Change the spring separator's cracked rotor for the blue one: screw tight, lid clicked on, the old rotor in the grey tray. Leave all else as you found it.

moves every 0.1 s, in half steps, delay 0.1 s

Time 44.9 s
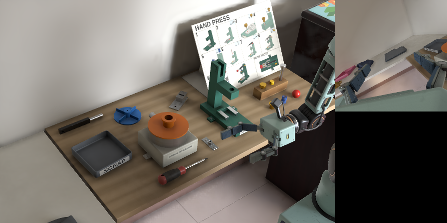C539 R557740505412506452454521587138e631650527

hold
B505500500
B518500500
B534500500
B545500500
B547500500
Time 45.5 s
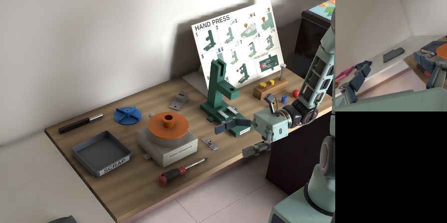C539 R551740513412506453455521587138e626650532

B541500500
B527500500
B511500500
hold
hold
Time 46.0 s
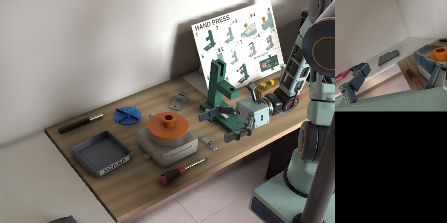C539 R541740525413506452454521586138e615650547

hold
hold
hold
R489500513505506492491
R478500530509514485475
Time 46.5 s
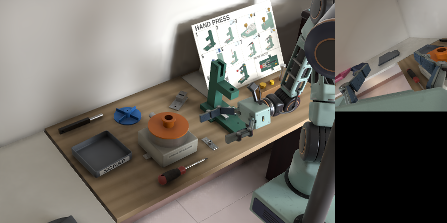C539 R541740525412507453455521587138e616650546

R464502547514518477500
R455506563516524473469
R450510572516526471500
R450514576516526471480
R448518576518528471500
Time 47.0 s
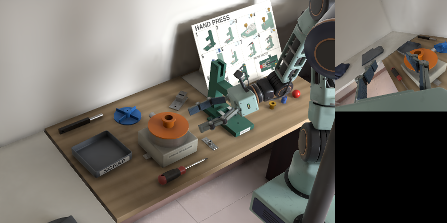C539 R530742540410533473477516596096e610639531

R448522572518528471484
R451526566518528471500
R457530557516526471500
R469526536514520479500
R483518517509514487500
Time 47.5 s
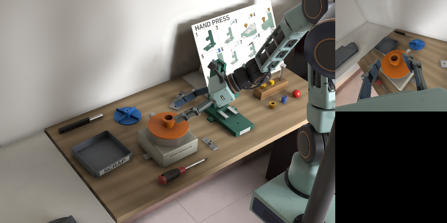C539 R517749557418557500502504600076e602634521

R493512508505508490500
R496506504502504494500
R498502502502502498500
hold
hold
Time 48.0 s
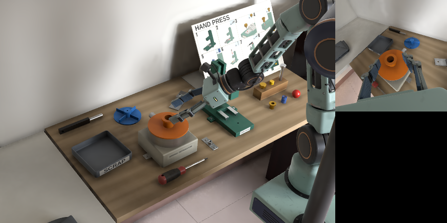C539 R515751559422562506508500600076e600633519

hold
R484516499500500500489
R470532496500500500486
R470536498
R482532499
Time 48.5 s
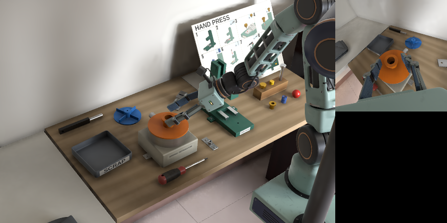C539 R511755558422562506508500600063e598635523

R492518499
hold
R500500500
R500500500500500500460
R500500500500500500460
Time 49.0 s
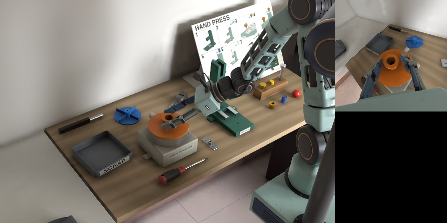C539 R510759558422562506508500600062e595637527

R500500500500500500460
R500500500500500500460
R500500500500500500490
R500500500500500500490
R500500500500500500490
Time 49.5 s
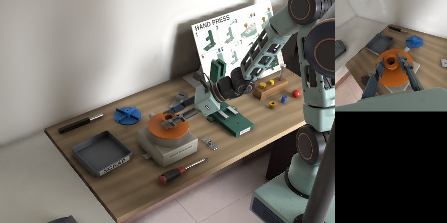C539 R510758558421562506508500600045e595637527

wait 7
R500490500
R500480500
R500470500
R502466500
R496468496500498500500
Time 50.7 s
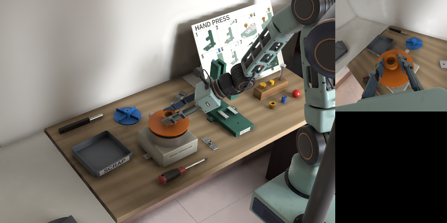C539 R510754558422562506508500600045e597636524

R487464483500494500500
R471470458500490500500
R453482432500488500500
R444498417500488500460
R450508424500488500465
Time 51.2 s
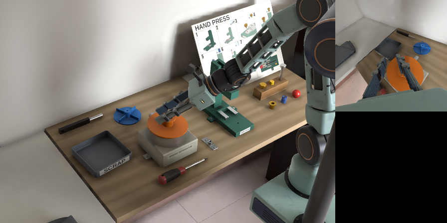C539 R502747547421562501500499600035e597632516

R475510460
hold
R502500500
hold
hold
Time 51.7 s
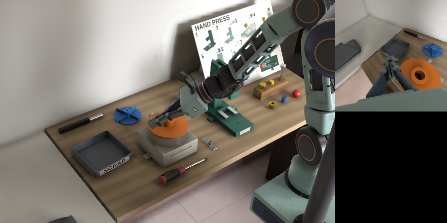C539 R497749539422562498496500600000e594633515

R500500500500500500540
R500500500500500500540
R500500500500500500540
R500500500500500500540
R500500500500500500540
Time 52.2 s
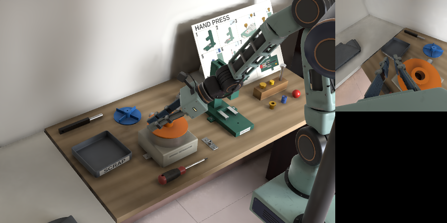C539 R497749539422562497496500600025e594633515

R500500500500500500532
hold
hold
hold
hold
R513508517499500508500
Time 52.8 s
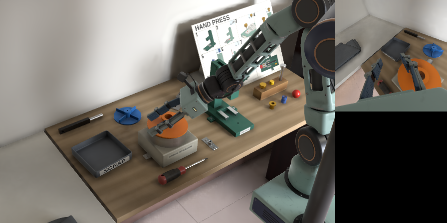C539 R497749539422562497496500600063e594633515

R525516536499502518500
R536524555500504526500
R539528563500504532500
R541532563499504534500
R540532557499504534500
